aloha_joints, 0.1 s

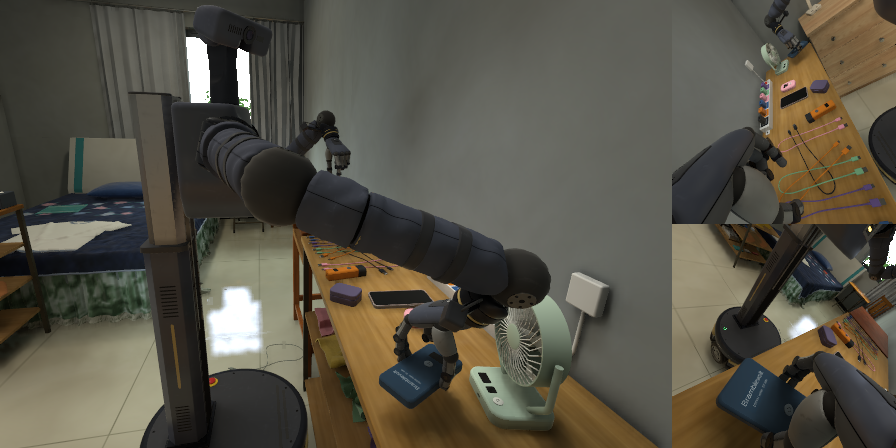R joints 75 77 -95 65 124 -95 -133, 383 -537 76, 1 2 -100, -44 90 1, 62, tips 15 8 125, 24 85 125, 7 85 125, -10 43 56, -22 42 51. L joints 36 58 -5 120 102 -99 -25, 400 269 274, 0 0 -100, -29 96 0, 28, tips 15 -17 124, 15 -76 125, 7 -43 74, -10 -40 66, -21 -39 60. Torso joints 677. Base. Camera 139 -950 442, 21 94 -28, 98 -21 3
[0.620, 1.015, -0.090, 2.098, 1.772, -1.728, -0.445, 0.29, 0.015, -0.017, 0.124, 0.015, -0.076, 0.125, 0.007, -0.043, 0.074, -0.010, -0.040, 0.066, -0.021, -0.039, 0.060, 1.312, 1.343, -1.666, 1.131, 2.171, -1.664, -2.325, 0.64, 0.015, 0.008, 0.125, 0.024, 0.085, 0.125, 0.007, 0.085, 0.125, -0.010, 0.043, 0.056, -0.022, 0.042, 0.051, 0.677, 0.000, 0.000, 0.000]

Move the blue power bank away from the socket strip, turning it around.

[0.613, 1.017, -0.087, 2.098, 1.771, -1.726, -0.449, 0.29, 0.015, -0.017, 0.124, 0.015, -0.076, 0.125, 0.007, -0.043, 0.074, -0.010, -0.041, 0.066, -0.021, -0.039, 0.060, 1.302, 1.258, -1.733, 0.880, 2.166, -1.725, -2.539, 0.49, 0.017, 0.042, 0.119, 0.022, 0.066, 0.123, 0.005, 0.068, 0.122, -0.010, 0.044, 0.055, -0.022, 0.042, 0.051, 0.678, 0.000, 0.000, 0.000]
